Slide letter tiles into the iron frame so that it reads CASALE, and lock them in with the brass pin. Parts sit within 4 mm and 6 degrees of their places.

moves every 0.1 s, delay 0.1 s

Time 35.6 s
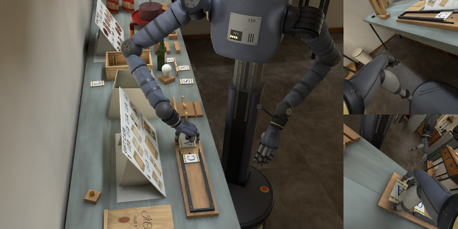C537 R519786573500600500599500510055t514499624i514593625m506545563r490543556l478542551e458696621 L600797568470595509529501596096t515512623i521394624m504394625r488393622l472396602e676706625

Rm500500506r500498507l501498505
R500500501t501500500m500500506l500500503
R499500508m500500505r500500503l500500503
R499501517m500499504r500500502l500500502
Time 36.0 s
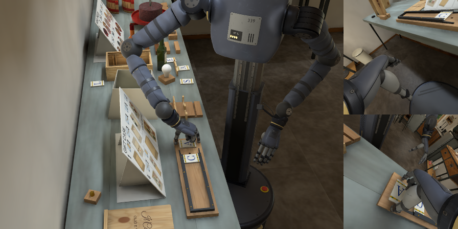C537 R519786573500600500599500510061t515496624i514598625m506544571r490540563l478540556e457696622 L600797568470595509529501596096t515512623i521394624m504394625r488393622l472396602e676706625

R504501520r500500502
R510500518m500500501l501500501
R519500512r500500501l501500501
R524501506r500500501
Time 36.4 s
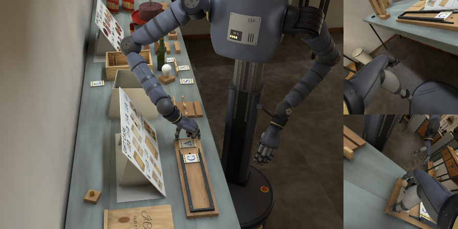C537 R522787581500600500599500510060t515496624i514598625m506543574r490540565l479540558e457696626 L600797568470595509529501596096t515512623i521394624m504394625r488393622l472396602e676706625

R523501498l500499501
R517500490
R510500481e506505482
R505499475
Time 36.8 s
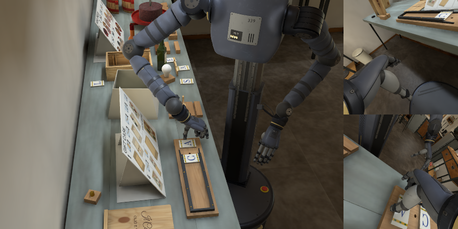C537 R531787578500600500599500510060t516496624i514598625m506544574r490540566l478539559e460699620 L600797568470595509529501596096t515512623i521394624m504394625r488393622l472396602e676706625

R504499472
R504500472t499500500
R503500472
R503500473
